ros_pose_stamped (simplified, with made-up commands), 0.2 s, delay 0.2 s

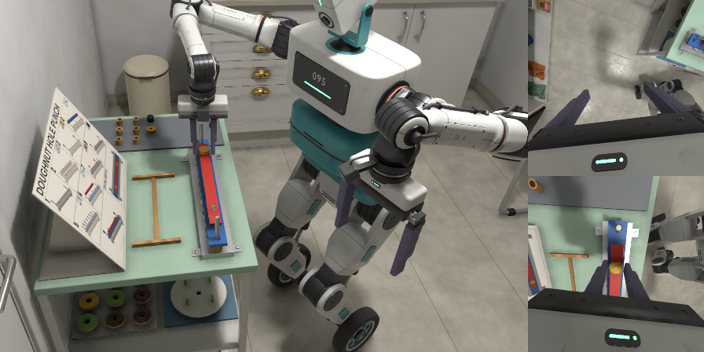R 379 -186 91, 0 0 -100, -85 53 0, 38. L 430 449 300, 0 0 -100, 0 -100 0, 128. Base. Camera 998 816 972, -50 -59 -64, -79 61 6
right_pose: {position: {x: 0.3785, y: -0.1860, z: 0.0909}, orientation: {x: 0.485, y: -0.874, z: -0.002, w: 0.000}}
right_gripper: {position: 0.0381}
left_pose: {position: {x: 0.4300, y: 0.4493, z: 0.3001}, orientation: {x: 1.000, y: 0.000, z: 0.000, w: 0.001}}
left_gripper: {position: 0.1280}
base: {forward: 0.0000, left: 0.0000, turn_left: 0.000}

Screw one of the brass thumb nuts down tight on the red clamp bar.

right_pose: {position: {x: 0.3785, y: -0.1860, z: 0.0911}, orientation: {x: 0.485, y: -0.875, z: -0.002, w: 0.000}}
right_gripper: {position: 0.0181}
left_pose: {position: {x: 0.4301, y: 0.4494, z: 0.3003}, orientation: {x: 1.000, y: 0.000, z: 0.000, w: 0.001}}
base: {forward: -0.0003, left: 0.0000, turn_left: 0.000}
